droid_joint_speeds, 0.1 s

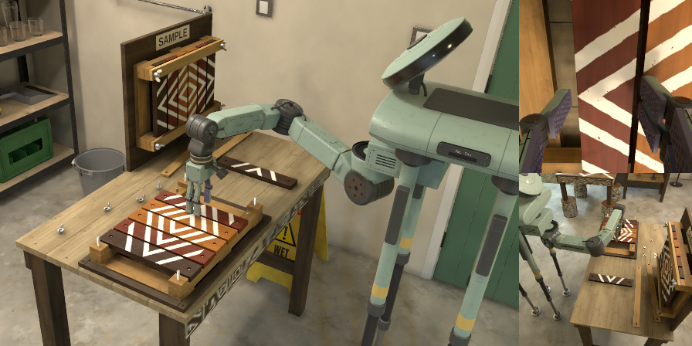R joints 24 102 -79 101 -76 98 -101, 661 230 82, -1 0 -100, 0 100 0, 64. Torso joints 589. Base. Camera -100 1442 1006, 37 -79 -49, -88 -46 7

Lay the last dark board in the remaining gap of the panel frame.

[0.08, 0.09, 0.09, 0.03, 0.06, 0.03, 0.15, 0.46, 0.001, 0.000, 0.000, 0.00]
